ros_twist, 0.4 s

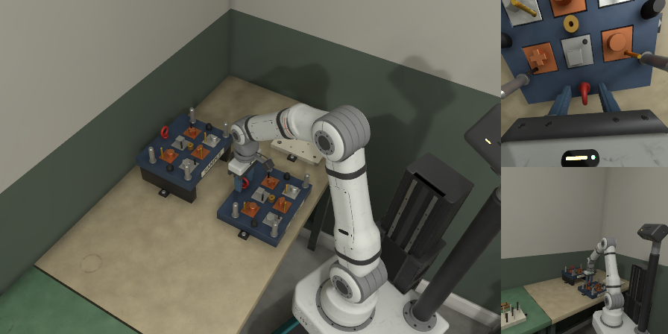R 70 -457 61, 0 0 -100, 95 30 0, 48. Base. Camera 651 253 1142, -44 -51 -74, -79 61 4

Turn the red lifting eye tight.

twist: {linear: {x: 0.000, y: 0.001, z: -0.002}, angular: {x: 0.00, y: 0.00, z: 0.76}}
gripper: {position: 0.048}
cmd_vel: {linear: {x: 0.000, y: 0.000}, angular: {z: 0.000}}
